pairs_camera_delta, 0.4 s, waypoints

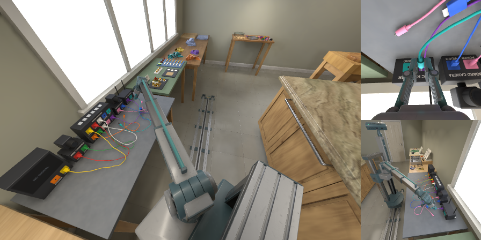R -444 -226 1207, -48 50 72, -28 69 -66, 14. Base. Camera 805, 0 -69 -73

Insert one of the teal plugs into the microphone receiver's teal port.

position x=-20 y=-32 z=+49 rotation rx=+0.2 ry=-1.2 rz=-1.3 grip=-14 | base forward=+0 left=+0 turn_left=+0.0
